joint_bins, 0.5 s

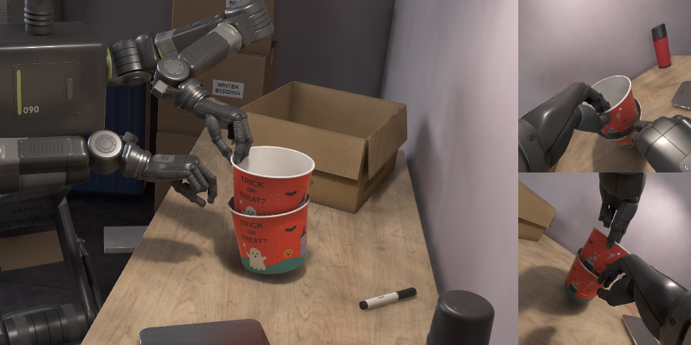R joints 84 13 -87 91 -152 25 -126, 532 196 949, 31 53 -79, 43 66 61, 6, tips 15 37 125, 24 57 125, 6 58 125, -10 40 66, -21 39 60. L joints 134 45 -125 123 -132 89 -56, 535 260 1032, 45 11 -89, -66 -63 -41, 0, tips 15 -41 123, 24 -51 125, 6 -50 124, -10 -43 56, -22 -41 51. Torso joints 231. Camera 1668 -411 1556, -78 50 -39, 51 86 9

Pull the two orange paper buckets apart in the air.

103 128 157 132 129 152 164 16 128 128 128 128 128 128 128 128 128 128 128 128 128 128 128 133 126 133 123 136 130 122 0 128 128 128 128 128 128 128 128 128 128 128 128 128 128 128 128
